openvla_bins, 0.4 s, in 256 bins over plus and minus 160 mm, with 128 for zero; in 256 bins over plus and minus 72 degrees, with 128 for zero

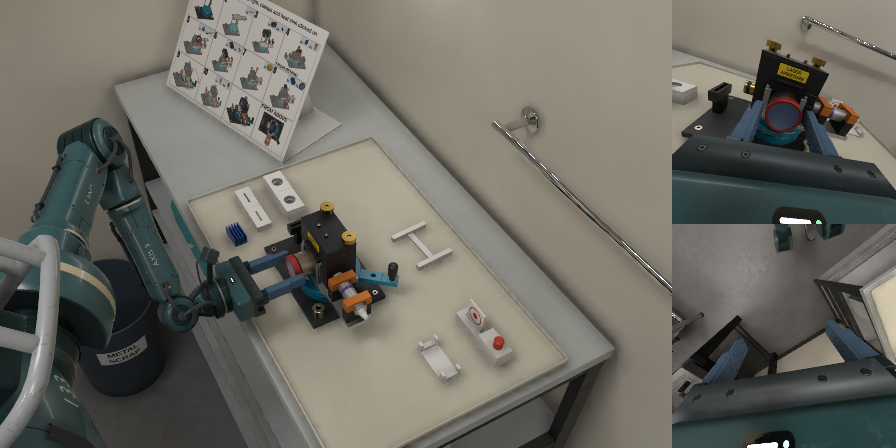R -27 397 682, 0 69 72, -6 -72 69, 110. L -82 80 1304, 88 -33 33, 47 57 -67, 57. Base. Camera 1935, 0 -69 -72

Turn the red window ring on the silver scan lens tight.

128 128 128 128 128 128 255 127 127 129 54 156 100 132 128 128 128
